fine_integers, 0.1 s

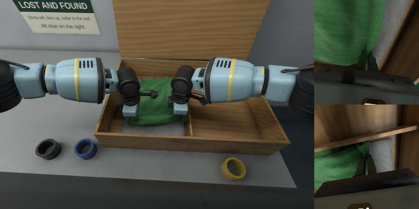R 496 -64 66, 0 0 -100, -100 -1 0, 7. L 479 115 65, 0 0 -100, -100 0 0, 8. Base. Head 3 52. Camera 144 4 587, 62 3 -78, 5 -100 0
49589,-6384,6550,-22344,22059,50,728,47948,11474,6515,-22225,22154,31,807,0,0,0,498,8996

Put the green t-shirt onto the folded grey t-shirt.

49186,-6305,7050,-22340,22066,66,418,47744,11564,7015,-22230,22166,43,706,-5,-1,0,499,8991
